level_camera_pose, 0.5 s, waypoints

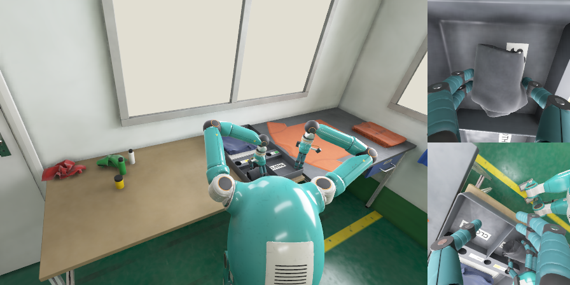R 552 775 1017, 0 100 -1, -42 -1 -91, 59, tips 0 -39 145, 12 37 147, -12 38 147. L 333 897 1037, 3 100 -5, -47 6 88, 81, tips 0 50 145, 12 -48 147, -12 -48 147. Base. Camera 1727, 5 55 83, 100 -8 0
R638694504500600499458499409059t500500500i500500500m500500500 L583724509503600495453506588081t500500500i500500500m500500500 B500500500

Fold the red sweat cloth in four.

R638694504500600499458499409060 L579695508500600500453500588089t500504500i500496500m500496500
